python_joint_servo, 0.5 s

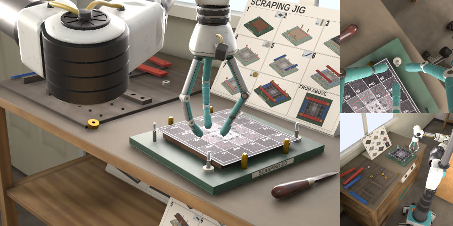R joints 119 114 -110 131 85 -101 -79, 283 -556 113, 0 0 -100, -13 99 0, 37, tips 0 -25 199, 22 13 199, -22 13 199. Torso joints 371. Base. Camera -566 -989 508, 79 49 -36, 53 -85 0
arm.servo_j([2.075, 1.988, -1.918, 2.284, 1.481, -1.762, -1.386])
arm.gripper.move(0.037)
arm.move_thumb(0.000, -0.025, 0.199)
arm.move_index(0.022, 0.013, 0.199)
arm.move_middle(-0.022, 0.013, 0.199)
torso.move(0.371)
base.move(0.000, 0.000, 0.000)

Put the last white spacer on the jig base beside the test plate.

arm.servo_j([2.076, 1.984, -1.913, 2.308, 1.483, -1.770, -1.360])
arm.gripper.move(0.038)
arm.move_middle(-0.021, 0.012, 0.199)
base.move(0.012, 0.028, 0.052)
